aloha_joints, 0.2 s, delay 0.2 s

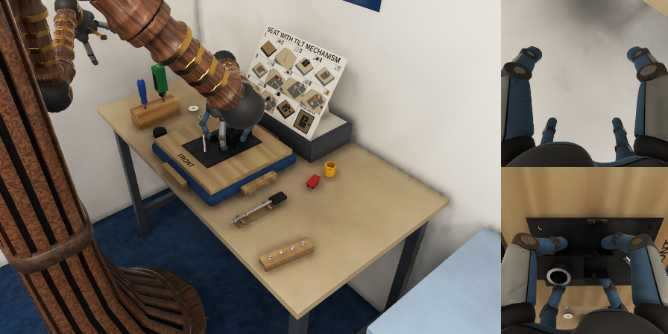R joints 21 38 -91 82 40 -84 -70, 547 61 888, -2 0 -100, -71 70 2, 95, tips 0 -57 178, 57 0 179, 0 57 179, -57 0 179. L joints 41 -7 20 119 1 -65 11, 362 774 1087, 35 66 -67, -17 -65 -74, 195, tips 0 110 179, 110 0 179, 0 -110 179, -110 0 179. Torso joints 624. Base. Camera -158 -1012 1772, 47 62 -62, 79 -61 -2
[0.711, -0.114, 0.350, 2.083, 0.013, -1.133, 0.197, 1.00, 0.000, 0.110, 0.179, 0.110, 0.000, 0.179, 0.000, -0.110, 0.179, -0.110, 0.000, 0.179, 0.359, 0.672, -1.586, 1.436, 0.693, -1.458, -1.226, 0.48, 0.000, -0.057, 0.178, 0.057, 0.000, 0.179, 0.000, 0.057, 0.179, -0.057, 0.000, 0.179, 0.624, 0.000, 0.000, 0.000]

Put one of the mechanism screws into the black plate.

[0.711, -0.114, 0.351, 2.084, 0.013, -1.134, 0.196, 1.00, 0.000, 0.110, 0.179, 0.110, 0.000, 0.179, 0.000, -0.110, 0.179, -0.110, 0.000, 0.179, 0.375, 0.695, -1.590, 1.498, 0.713, -1.503, -1.200, 0.48, 0.000, -0.058, 0.178, 0.057, 0.000, 0.178, 0.000, 0.057, 0.178, -0.057, 0.000, 0.179, 0.623, 0.000, 0.000, 0.000]
